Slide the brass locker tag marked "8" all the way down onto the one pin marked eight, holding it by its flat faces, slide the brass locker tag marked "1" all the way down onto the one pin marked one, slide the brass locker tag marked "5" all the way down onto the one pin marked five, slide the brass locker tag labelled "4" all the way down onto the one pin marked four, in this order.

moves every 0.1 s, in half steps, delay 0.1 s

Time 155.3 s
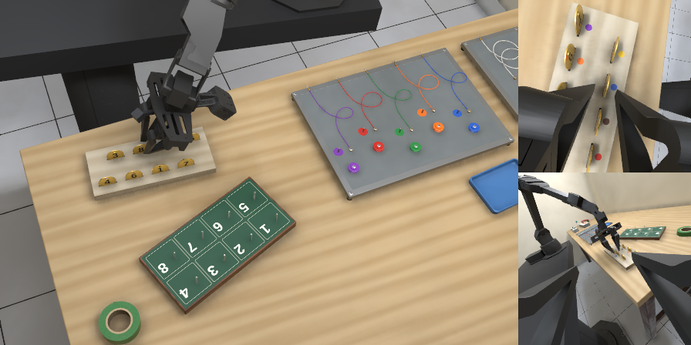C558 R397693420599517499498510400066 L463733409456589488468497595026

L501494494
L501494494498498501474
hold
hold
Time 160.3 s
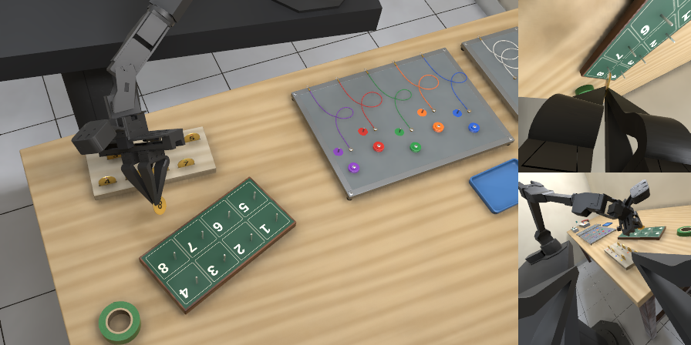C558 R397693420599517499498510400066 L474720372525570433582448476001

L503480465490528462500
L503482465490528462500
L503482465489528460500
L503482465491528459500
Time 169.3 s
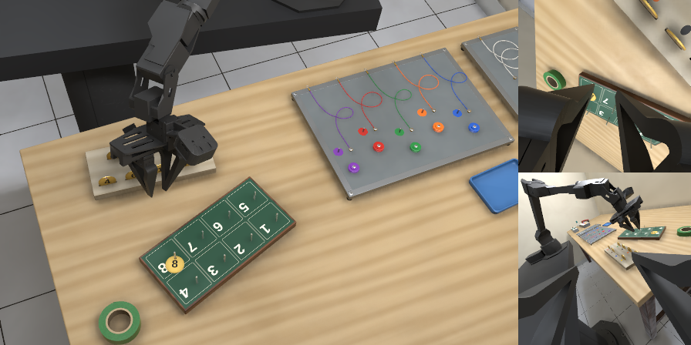C558 R397693420599517499498510400066 L473721379494592462568532567027

L499450511509464534500
L497452512509464534500
L497452512510464533500
L496450511512464534500
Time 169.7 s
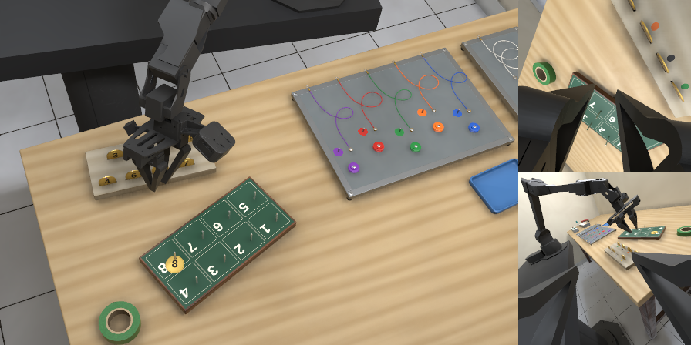C558 R397693420599517499498510400066 L473721383485594469546535582027

L497450510512464534500
L499452508513464533500
L499452508512464531500
L499454508514464530500
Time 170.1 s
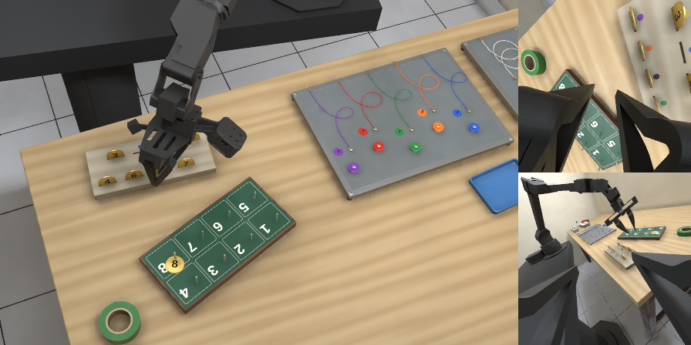C558 R397693420599517499498510400066 L473720385476594475523531592027

L497452510515464532500
L497452510516464530500
L497452510516464530500
L500454510518464529500
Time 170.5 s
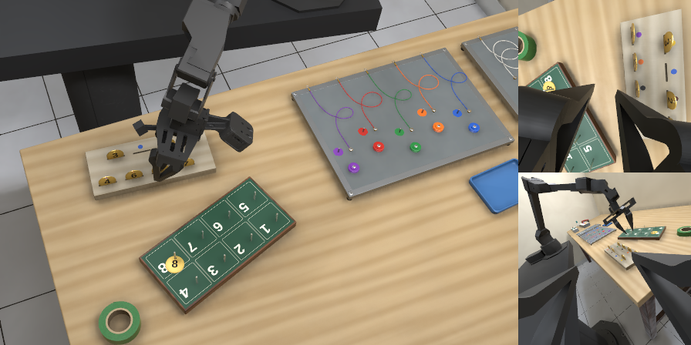C558 R397693420599517499498510400066 L472720388467592480499521598027

L499456511518464529500
L498462514517464528500
L500476526514466527500
L499490534510472523500
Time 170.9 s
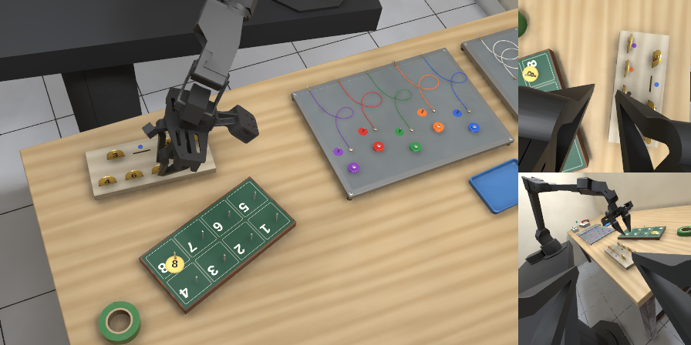C558 R397693420599517499498510400066 L472720391458590485478506597027

L498498537504480518500
L498498532
L496488518
hold
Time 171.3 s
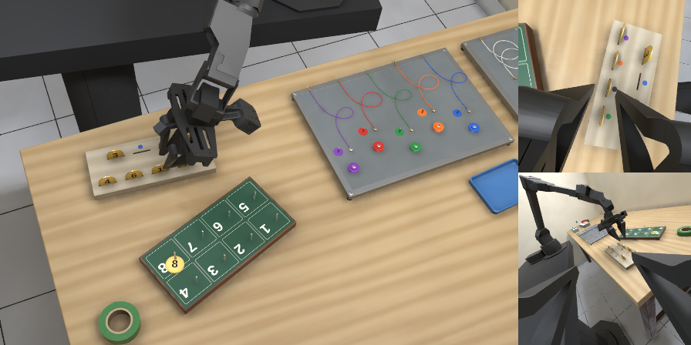C558 R397693420599517499498510400066 L473725398453587486467497594027

hold
hold
L492488496
L493514501
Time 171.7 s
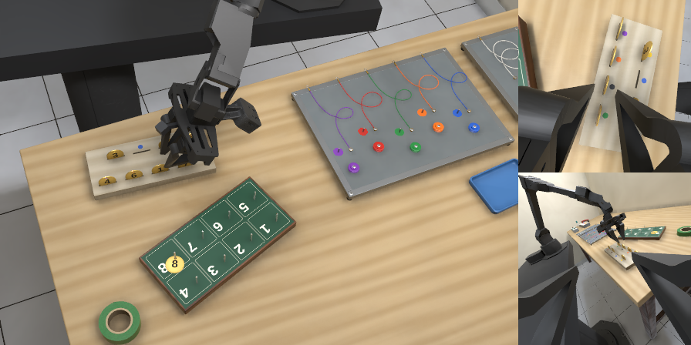C558 R397693420599517499498510400066 L473727399453587486467497594027

L491528502
L488534501
L490526500
hold
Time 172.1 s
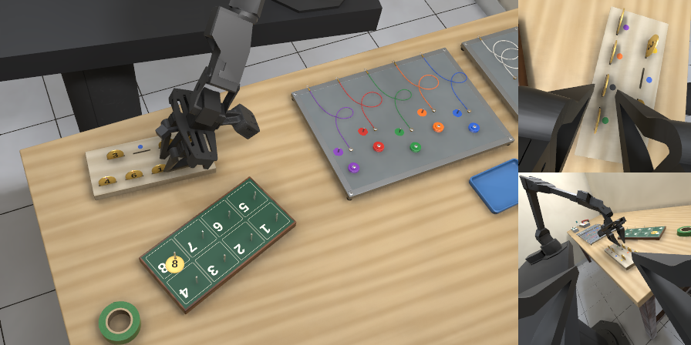C558 R397693420599517499498510400066 L472732399452586484467500594027

hold
hold
L499492493
L503490488
hold
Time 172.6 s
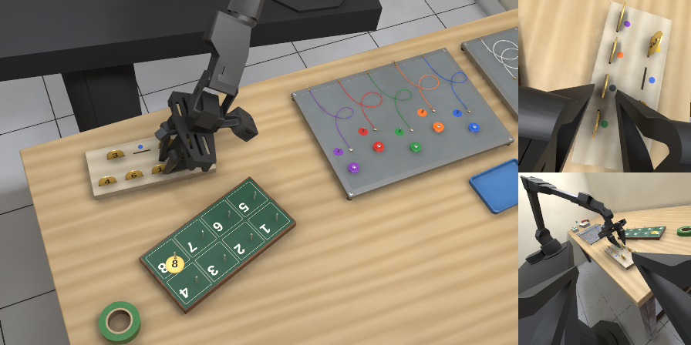C558 R397693420599517499498510400066 L472733399452586484467499594027

L503486485
hold
hold
L499486488496500501473
